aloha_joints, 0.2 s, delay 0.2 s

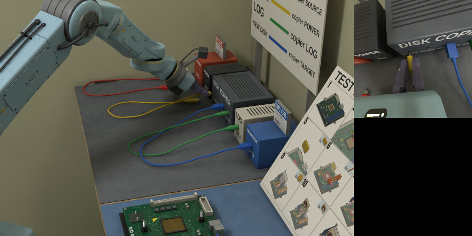R joints 20 54 10 77 -97 41 -84, 746 -278 50, 45 -63 -64, -81 -59 1, 10. Torso joints 487. Camera -570 -725 723, 82 33 -47, 36 -93 -1
[0.351, 0.943, 0.169, 1.350, -1.694, 0.717, -1.465, 0.14, 0.487]

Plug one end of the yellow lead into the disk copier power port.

[0.367, 0.961, 0.185, 1.314, -1.682, 0.722, -1.503, 0.00, 0.487]
